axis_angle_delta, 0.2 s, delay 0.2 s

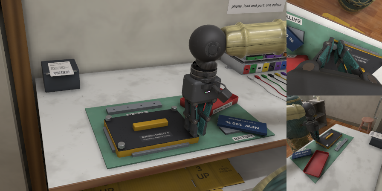R 572 -96 54, 0 0 -100, -8 100 0, 13. Camera -31 285 513, 82 -31 -47, -33 -94 5

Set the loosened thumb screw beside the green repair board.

position: 0.0 0.0 0.3; rotation: 0.00 0.00 1.00 33.4; gripper: 0.8
